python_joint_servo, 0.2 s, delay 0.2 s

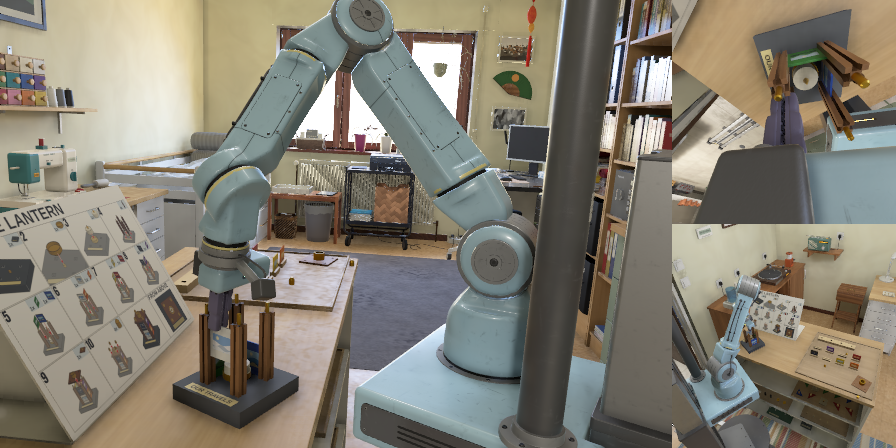R joints -9 34 52 124 -66 49 84, 355 303 124, 14 -1 -99, 1 -100 1, 2. Torso joints 564. Base. Camera -179 821 413, 54 -82 -19, -83 -56 4
arm.servo_j([-0.163, 0.593, 0.899, 2.160, -1.158, 0.861, 1.470])
arm.gripper.move(0.002)
torso.move(0.564)
base.move(0.000, 0.000, 0.000)

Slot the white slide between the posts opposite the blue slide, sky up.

arm.servo_j([-0.234, 0.655, 0.808, 2.183, -1.255, 0.783, 1.603])
arm.gripper.move(0.000)
